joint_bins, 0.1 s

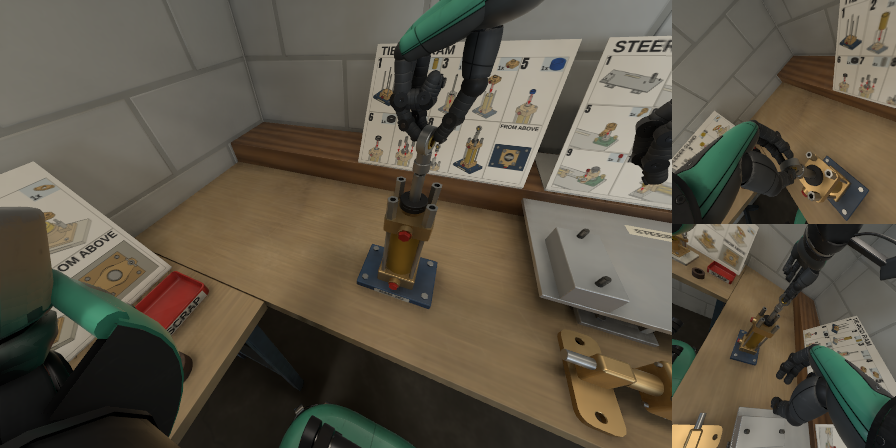R joints 110 66 -69 108 119 -83 -21, 442 -184 1121, 1 0 -100, 34 94 1, 26, tips 14 26 124, 24 67 125, 6 67 125, -10 40 66, -21 39 59. L joints 152 11 -112 91 116 -111 134, 441 49 1140, 0 -1 -100, -33 -95 0, 11, tips 15 -33 125, 24 -59 125, 6 -59 126, -10 -40 66, -21 -39 60. Torso joints 206. Base. Head 24 36. Camera 154 35 1256, 63 33 -71, 40 -91 -7

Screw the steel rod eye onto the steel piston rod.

128 128 128 128 128 128 128 69 128 128 128 128 128 128 128 128 128 128 128 128 128 128 128 128 138 134 141 116 138 106 30 128 128 128 128 129 128 128 128 128 128 128 128 128 128 128 128 128 128 128 128 128
